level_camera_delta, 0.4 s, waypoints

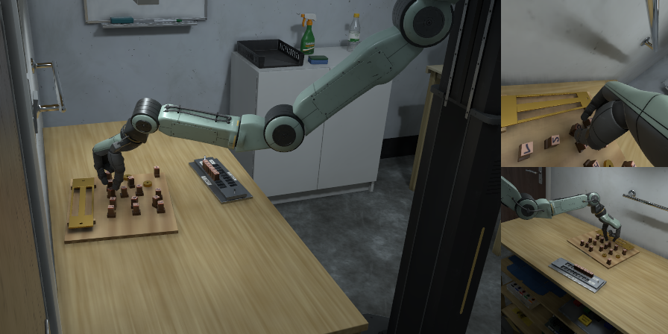R -358 712 1350, -4 100 4, -82 -6 57, 10, tips 19 36 149, 20 77 151, 8 52 90, -13 48 79. Base. Camera 774, 2 43 90, 100 -4 0

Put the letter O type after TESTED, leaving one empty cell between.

R500502502500501500500t500499500i500500500m500500500r500500500 B500500500
